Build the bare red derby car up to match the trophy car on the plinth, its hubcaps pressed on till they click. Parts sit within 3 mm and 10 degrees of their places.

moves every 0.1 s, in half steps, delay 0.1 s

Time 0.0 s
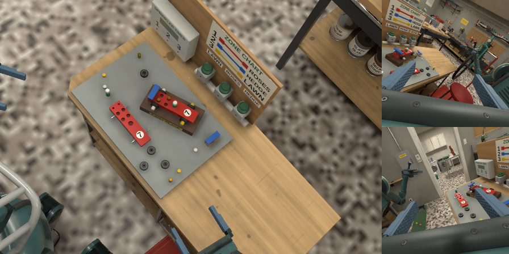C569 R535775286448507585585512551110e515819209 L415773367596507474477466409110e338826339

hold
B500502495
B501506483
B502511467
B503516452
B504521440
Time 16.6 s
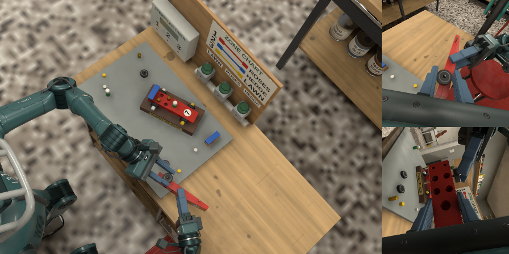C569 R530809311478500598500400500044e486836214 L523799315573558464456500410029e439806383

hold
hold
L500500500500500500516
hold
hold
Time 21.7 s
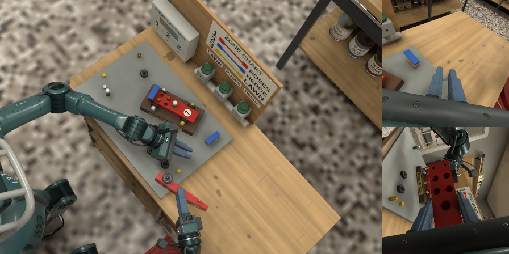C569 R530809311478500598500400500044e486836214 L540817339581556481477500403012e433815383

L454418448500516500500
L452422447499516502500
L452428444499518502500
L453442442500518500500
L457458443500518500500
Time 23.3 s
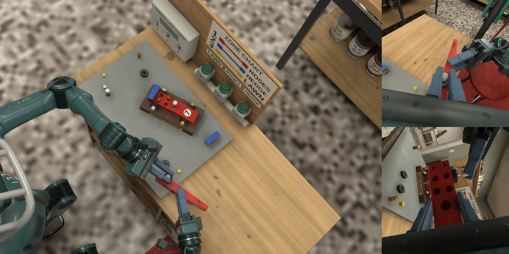C569 R530809311478500598500400500044e486836214 L523796315574556463455501411012e440805383

L499510502
R500498500502500501500
hold
L500500500
hold
L500506500
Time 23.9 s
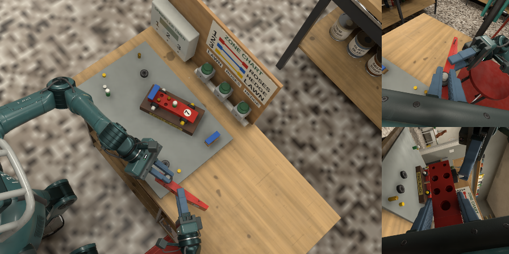C569 R530809312478500598500400500044e486837214 L522797315574556463454501411012e439807383

L500514500
L500520500
L500522500
L500524500
L500526500
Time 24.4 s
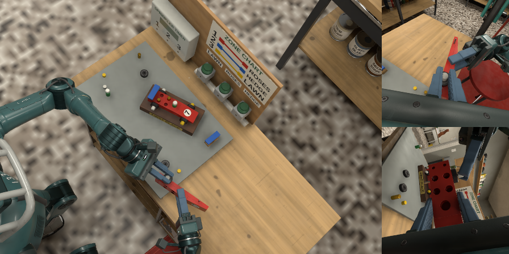C569 R530810311479503598499400502044e486836214 L523799315575555462454501411012e438808384

L500524500
L500520500
L500510500
L500498500
L500492500
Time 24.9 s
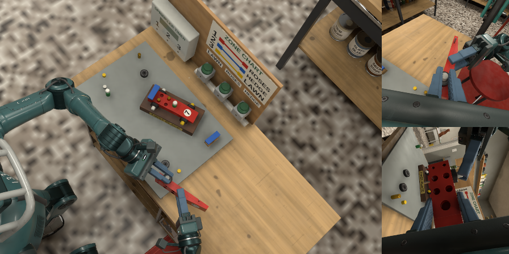C569 R530809311479503598498400502044e487836213 L522799315575555462454501411012e437809384

L500490500
L500494500
L500496500
L500498500
hold
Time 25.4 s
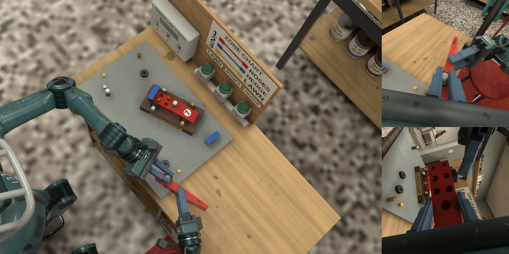C569 R530808312478499598500400499044e486837214 L522797315574556463454501411012e439806383

L500498500500500500533
hold
hold
hold
hold
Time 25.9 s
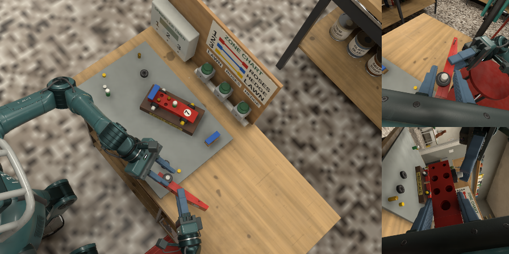C569 R530809311478500598500400500044e486837214 L522797315574556463454501411036e439806383

hold
L496498502
R500500500 L483494509
L467492518
L455500529500504500500
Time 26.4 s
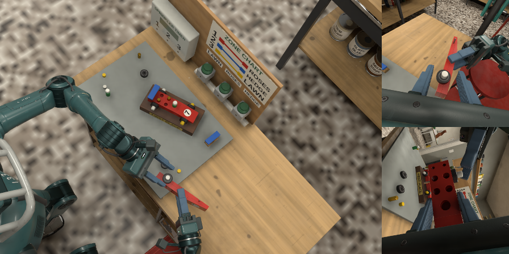C569 R530809311478500598500400500044e486837214 L520796316574556463454501411045e438806384

L451518541502512501500
L458548548502522504500
L467572553501526505500
L474582557501516505500
L476584560503502506500
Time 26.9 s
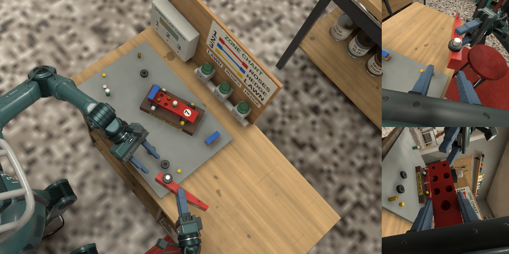C569 R530809311478500598500400500044e486837214 L509807328566559453442500419045e423811394

L478584561503486506500
L479580560503474506500
L481572556503466506500
L484562551504464505500
L488554544502468504500
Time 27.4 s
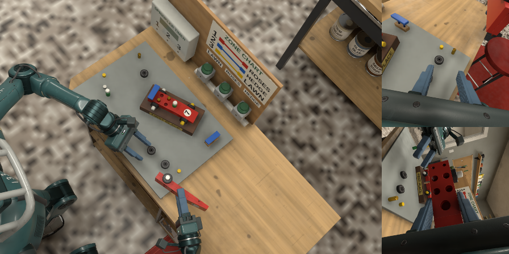C569 R530809311478500598500400500044e486837214 L504828344570563467458499409045e406818398

L490546538502470504500
L491532527502476504500
L494522518501484503500
L498510508
hold
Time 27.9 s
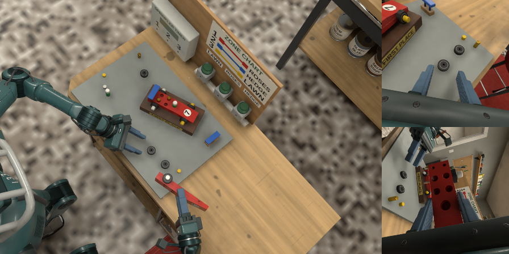C569 R530809311478500598500400500044e486837214 L502837351574566483478500402045e399822397

L500500500
hold
L503500499
L521506496
L539516493
L544528491
L540534491
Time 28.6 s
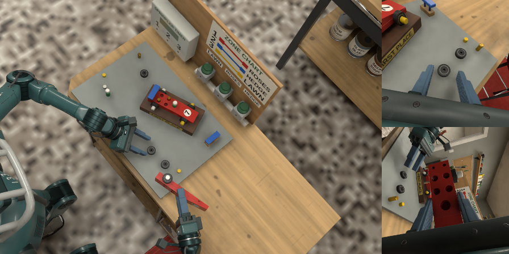C569 R530809311478500598500400500044e486837214 L508839351574566483478500402045e402823395

L526534495501498498500
L511532497
L502520501
hold
hold
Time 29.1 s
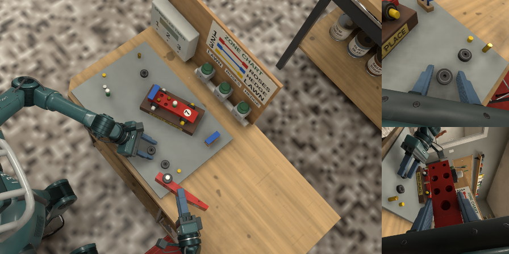C569 R530809311478500598500400500044e486837214 L512846350574565484479500402045e405827392

L500502500501500503500
hold
hold
L498500499500500500460
L498496499500500500460
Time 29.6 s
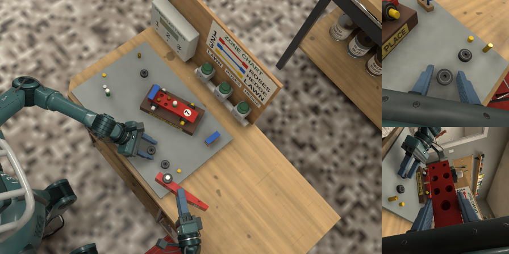C569 R530809311478500598500400500044e486837214 L512846350574566484479500402045e406827392

L500496500500500500460
L502496501500500500465
hold
L500496500
L500476500
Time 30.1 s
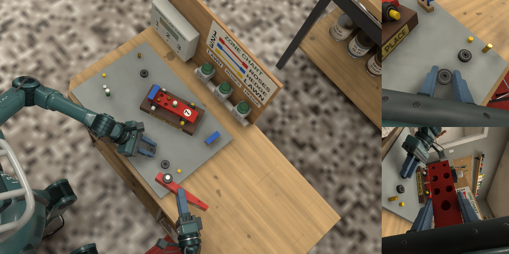C569 R530809311478500598500400500044e486837214 L512846350574566484479500402029e406827392

L504452498
L519430490500498500500
L537416484
L546406481500498500500
L547404479500496500500
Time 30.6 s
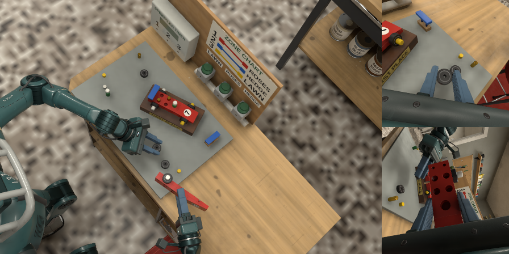C569 R530809311478500598500400500044e486837214 L517829348574566485480500402029e414822392

L547406474
L549408468500496500500
L547416455500496500500
L544426445501494498500
L538438434501494498500
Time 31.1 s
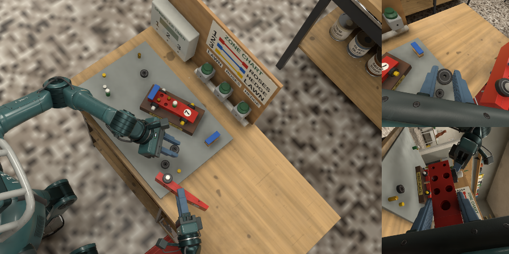C569 R530809312478500598500400500044e486837214 L530806338574566488483500401029e435810385

L534448425500494500500
L530462420500494500500
L526472416500494500500
L524476415500494500500
L524478415501494498500
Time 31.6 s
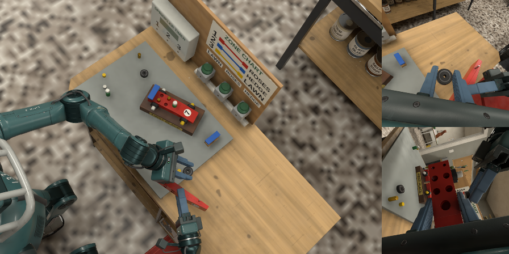C569 R530809312478500598500400500044e486837214 L538794317575566492489501401029e451799370

L523484416499494497500
L525490425498494499500e528458444
L528504452500496500500e518454469
L525516480e507468492
L516514496
